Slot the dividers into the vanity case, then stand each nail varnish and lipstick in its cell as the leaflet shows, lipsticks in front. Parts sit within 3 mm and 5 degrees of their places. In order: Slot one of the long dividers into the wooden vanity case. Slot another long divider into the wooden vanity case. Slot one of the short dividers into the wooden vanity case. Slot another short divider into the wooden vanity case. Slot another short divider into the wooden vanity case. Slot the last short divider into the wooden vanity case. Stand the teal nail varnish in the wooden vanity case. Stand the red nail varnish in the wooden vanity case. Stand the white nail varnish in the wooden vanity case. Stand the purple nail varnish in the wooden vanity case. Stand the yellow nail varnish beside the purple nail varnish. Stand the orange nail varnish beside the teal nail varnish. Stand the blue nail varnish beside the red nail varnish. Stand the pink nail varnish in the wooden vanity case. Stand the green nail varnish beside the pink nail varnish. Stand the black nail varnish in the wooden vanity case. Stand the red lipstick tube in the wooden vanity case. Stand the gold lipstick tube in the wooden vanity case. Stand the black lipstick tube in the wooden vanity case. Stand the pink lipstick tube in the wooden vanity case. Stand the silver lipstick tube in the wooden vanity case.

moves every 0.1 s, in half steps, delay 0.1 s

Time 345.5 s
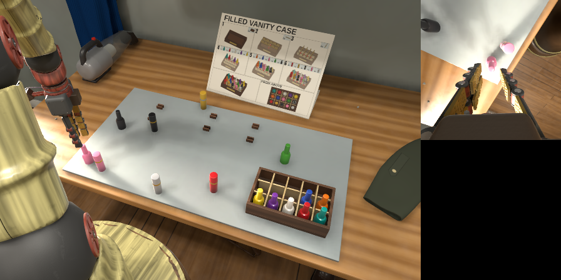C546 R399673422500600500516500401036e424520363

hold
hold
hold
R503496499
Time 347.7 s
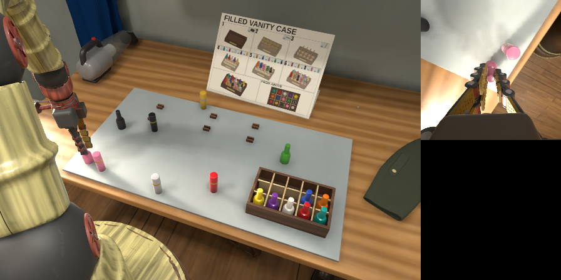C546 R400684422500600500517500401014e422527367

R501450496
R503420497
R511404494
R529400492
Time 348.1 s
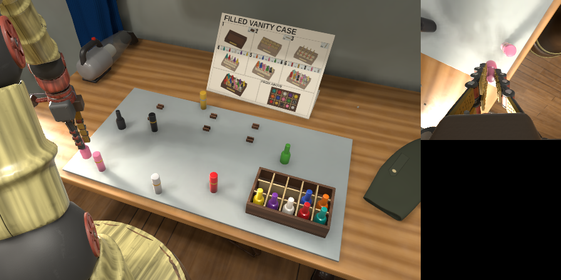C546 R400675422500600500517500401014e424521363

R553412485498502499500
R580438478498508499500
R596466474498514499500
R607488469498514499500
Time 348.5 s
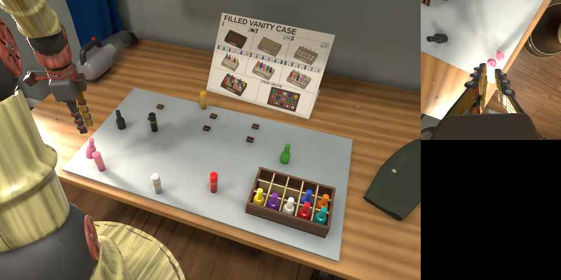C546 R410657419499600501514501401015e432508354

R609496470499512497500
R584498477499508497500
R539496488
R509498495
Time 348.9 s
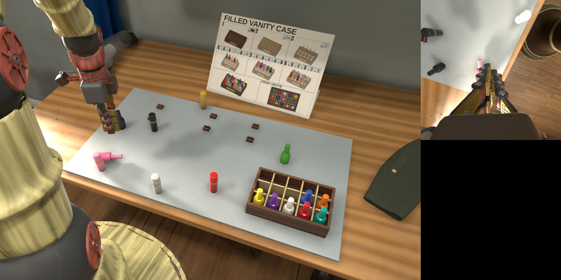C546 R431656414499600500506500400000e443504350

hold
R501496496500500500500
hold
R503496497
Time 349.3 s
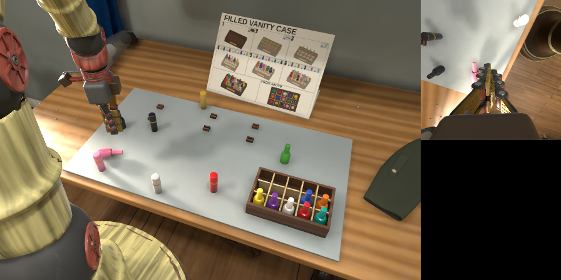C546 R431656414500600500506500400000e443504350

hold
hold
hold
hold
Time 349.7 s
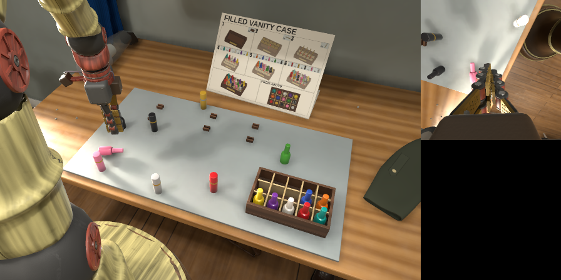C546 R432656414499600500505500400000e443504350

hold
R501498498502494501527
R500500500502484501500
R497502501504474501500
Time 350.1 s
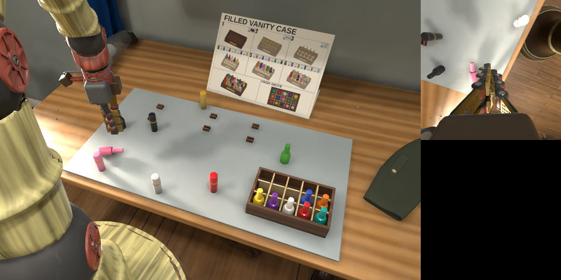C546 R432656414499600500507500400000e443504350

R497504503506468500500
R499504502506464500500
R499504504504462500500
R499504504504462500500
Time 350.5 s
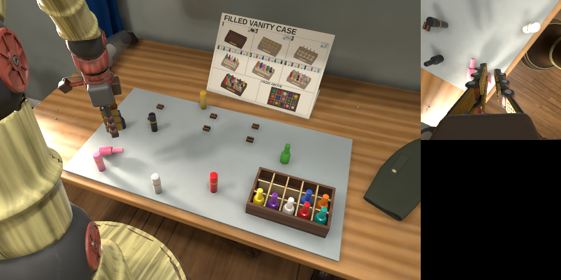C546 R431658415499600503529503404018e443505350

R497504503506462500500
R497504503506462500500
R499504504506462500500
R499504504506462500500
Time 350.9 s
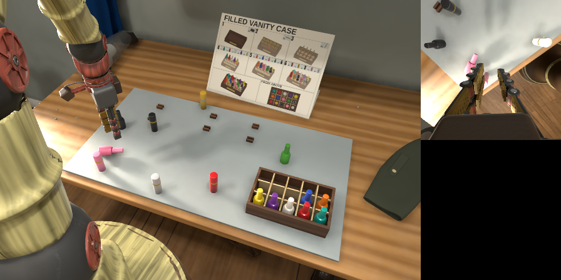C546 R430659416497600506555507417027e443505350

R499504504506464500500
R497504503504464500500
R497504503504462500500
R499504504506462500500
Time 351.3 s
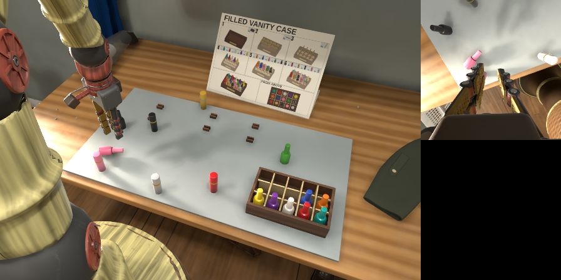C546 R430661417495599509573509433027e443506351

R499506504506462502500
R499504504506462500500
R499504504506462500500
R497504503506462500500
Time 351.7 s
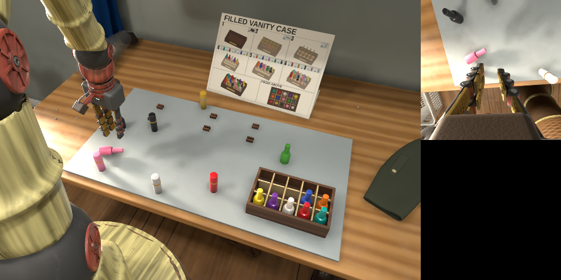C546 R429663419492599511591512460027e444508352

R497504501504462500500
R497504503504462500500
R499504504506462500500
R499506504506464500500
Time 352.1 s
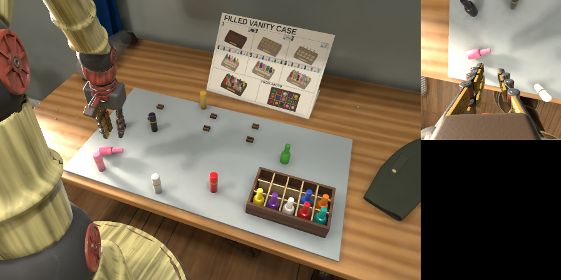C546 R428664420489599512598513488027e445510353

R497504503506464500500
R497504501504462501500
R497504501504462500500
R499504504506462500500
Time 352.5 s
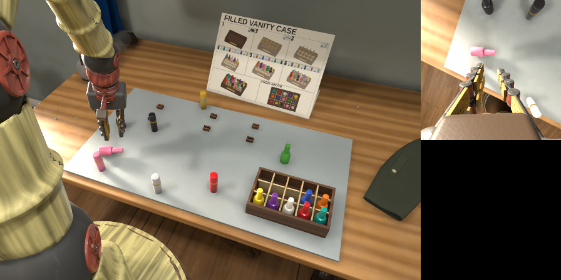C546 R427666421485598512598513515027e446512353

R497506503506462500500
R499504504506462500500
R499504504506462500500
R499504504506462500500
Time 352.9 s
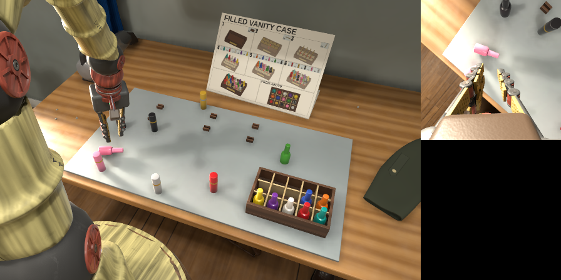C546 R427668422482598511590512543027e447515354

R497506501504462500500
R497504501504462500500
R497504503506462500500
R497506503506464502500
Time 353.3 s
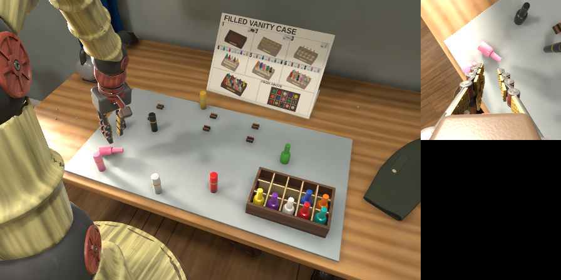C546 R426670424479597509574510567027e447518355

R499504504506464502500
R499504504506462500500
R497504501504462500500
R497504503504462500500
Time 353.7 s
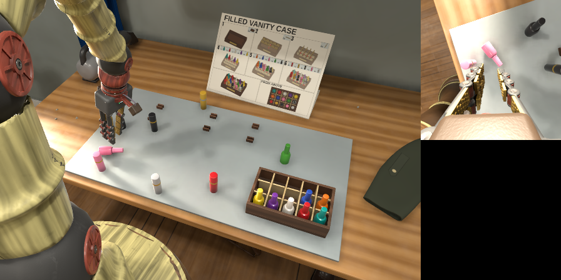C546 R425672425476597506552508585027e448521357

R499504504506462500500
R499504504506462500500
R497504501506464500500
R497504501506464500500
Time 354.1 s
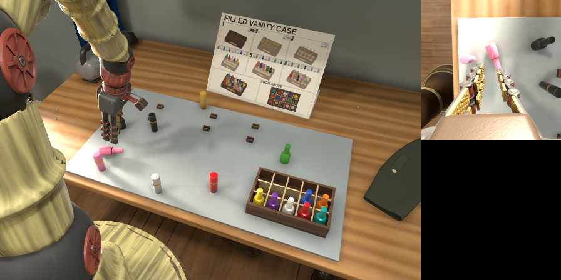C546 R425673426475597502526504596027e448524359

R497504501504466500500
R499502502504474500500
R499502502504482501500
R500498500502490501500
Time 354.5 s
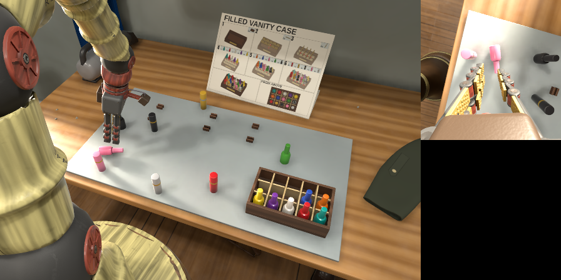C546 R424675427474597500502501600027e448527360

hold
hold
hold
hold
hold
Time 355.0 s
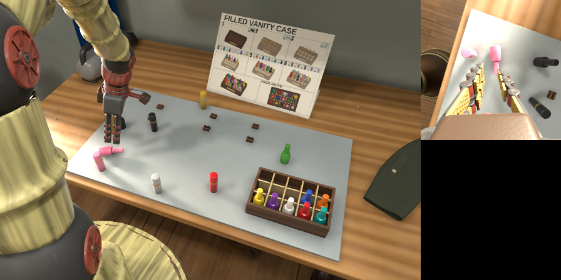C546 R424675427474597499498500600027e448527361

R501496496
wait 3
R500512500
R500530506
R499546508
R498548510
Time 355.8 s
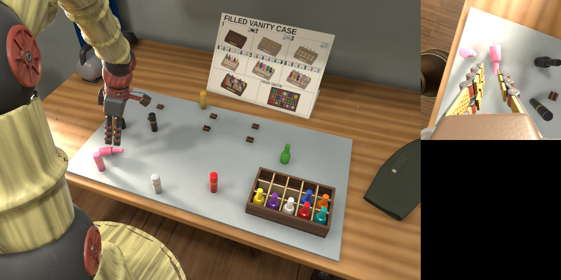C546 R424678428474597499498501600027e448530363

R497544507
R498536506
R501528503
R503520499
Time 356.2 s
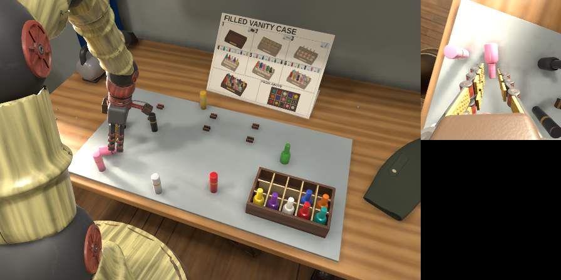C546 R423688430474597499498501600027e447537368

R501516498
R501516498
R501516498
R501514496
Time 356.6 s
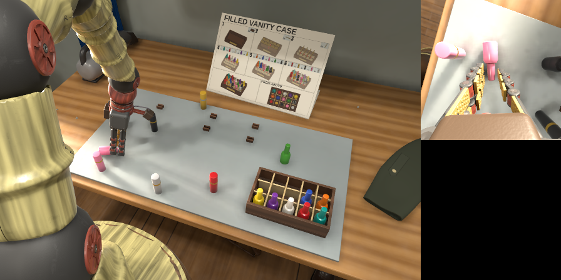C546 R423693431474597499498500600027e447541370

R501506496
R501498498
R501496498500500500473
hold
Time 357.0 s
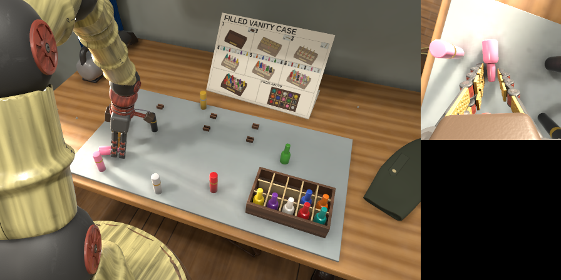C546 R423696431474597499498501600027e447543370

hold
hold
hold
hold
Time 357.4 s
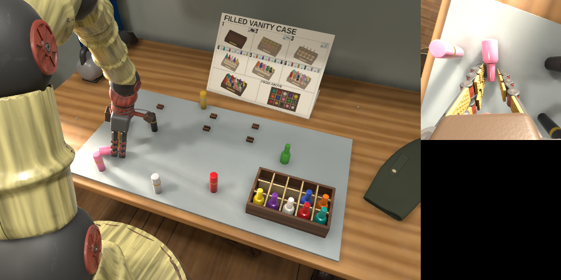C546 R423696431474597499498501600024e447543371

hold
hold
hold
hold
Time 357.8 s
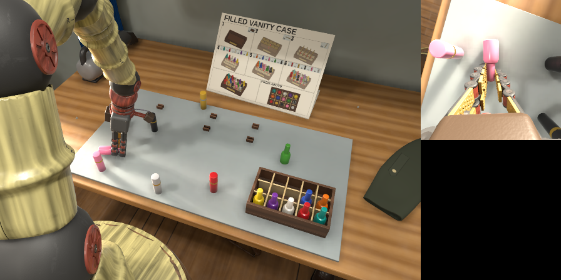C546 R423696431474597499498501600015e447543371

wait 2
R501484498
R501468498
R501452498
R500444496
